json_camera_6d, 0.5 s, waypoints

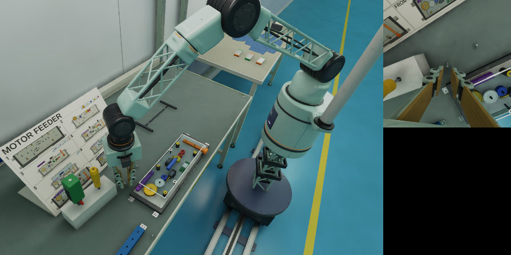R -273 221 979, -13 72 68, 89 -21 40, 22. Base. Camera 1705, 13 -72 -68
{"arm": {"position": [-0.273, 0.221, 0.979], "rotation": [-0.431, -0.660, 0.616, 0.893, -0.214, 0.395], "gripper": 0.022}, "base": [0.000, 0.000, 0.000]}

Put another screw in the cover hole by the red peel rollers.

{"arm": {"position": [-0.277, 0.234, 0.992], "rotation": [-0.399, -0.666, 0.630, 0.908, -0.189, 0.375], "gripper": 0.017}, "base": [0.000, 0.000, 0.000]}
